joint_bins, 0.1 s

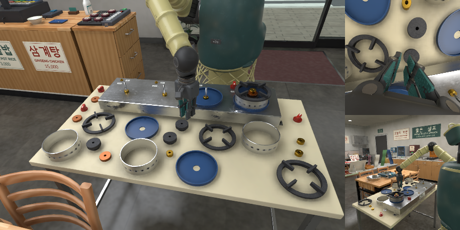R joints 127 5 42 93 -44 -54 71, 747 79 108, -1 0 -100, -26 -97 0, 18. Torso joints 526. Base. Camera 1388 390 665, -67 -40 -62, -47 88 -6

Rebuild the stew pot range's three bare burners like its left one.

119 125 130 113 127 122 123 41 128 128 128 128
